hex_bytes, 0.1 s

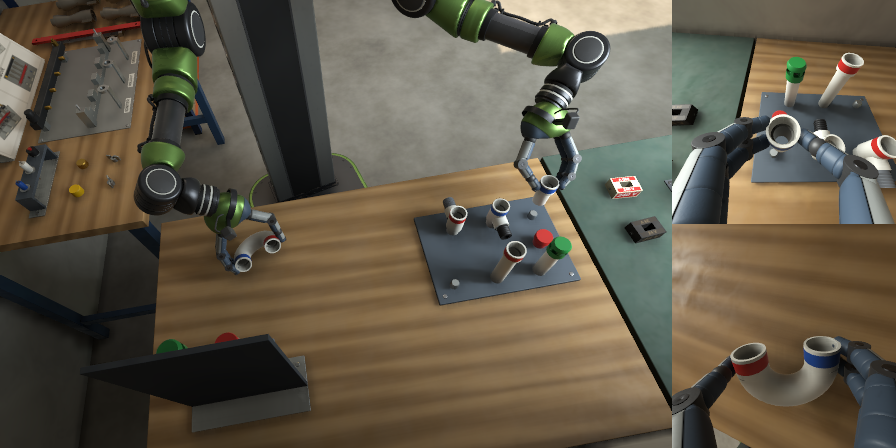R -219 762 380, 35 89 -30, -86 18 -47, 97, tips 0 -56 145, 12 59 146, -12 58 147. L 368 682 471, 7 66 -75, -100 0 -9, 26, tips 0 21 145, 12 -22 146, -12 -22 146. Base. Camera 810, -6 87 50, 100 7 0

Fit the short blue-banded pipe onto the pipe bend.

83C77B8338688B979259F80080080080080080080080080086590D7F97AE7FC84BE87800800800800800800800800800800800800
